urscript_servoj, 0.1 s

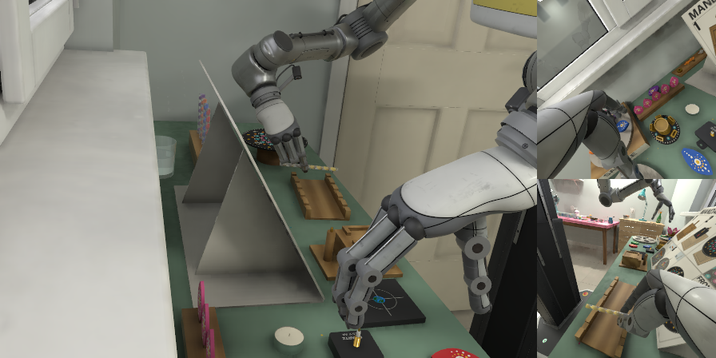R joints 14 44 -37 108 88 -80 -41, 372 -202 59, -45 3 -89, 2 100 2, 0, tips 17 40 134, 18 58 136, 7 47 71, -11 44 63. L joints -15 41 10 131 36 -76 16, 434 468 198, 0 0 -100, -100 0 0, 104, tips 9 10 133, 25 -112 135, 6 -113 135, -11 -113 131. Torso joints 844. Base. Camera 647 840 463, -18 -91 -38, -98 16 9
servoj([0.2451, 0.7747, -0.6395, 1.8820, 1.5387, -1.4043, -0.7205]) # right
rq_move(255) # right
set_thumb([0.017, 0.040, 0.134]) # right
set_index([0.018, 0.058, 0.136]) # right
set_middle([0.007, 0.047, 0.071]) # right
set_ring([-0.011, 0.044, 0.063]) # right
servoj([-0.2685, 0.7133, 0.1662, 2.2915, 0.6296, -1.3294, 0.2852]) # left
rq_move(0) # left
set_thumb([0.009, 0.010, 0.133]) # left
set_index([0.025, -0.112, 0.135]) # left
set_middle([0.006, -0.113, 0.135]) # left
set_ring([-0.011, -0.113, 0.131]) # left
set_torso([0.844])
set_base([0.000, 0.000, 0.0000])

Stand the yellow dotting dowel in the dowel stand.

servoj([0.2481, 0.8341, -0.5830, 1.9426, 1.4912, -1.3570, -0.8045]) # right
set_thumb([0.017, 0.050, 0.130]) # right
set_index([0.020, 0.048, 0.132]) # right
set_middle([0.007, 0.047, 0.069]) # right
set_ring([-0.011, 0.044, 0.062]) # right
set_base([0.000, 0.000, 0.0001])
